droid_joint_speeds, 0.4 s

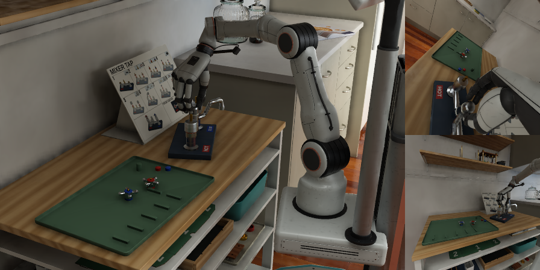R joints 41 19 82 2 107 -142, 530 -249 143, 1 -1 -100, 47 88 0, 32, tips 21 39 177, 33 93 178, 9 93 178, -14 57 94, -30 55 84. Torso joints 296. Base. Camera 106 1601 857, 19 -90 -40, -98 -21 1

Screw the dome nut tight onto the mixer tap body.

[-0.11, 0.30, -0.43, -0.63, 0.77, -0.96, 0.77, 0.000, 0.000, 0.000, 0.000, 0.000, 0.000, 0.000, 0.000, 0.000, 0.000, 0.000, 0.000, 0.000, 0.000, 0.000, 0.000, 0.000, 0.000, 0.000]
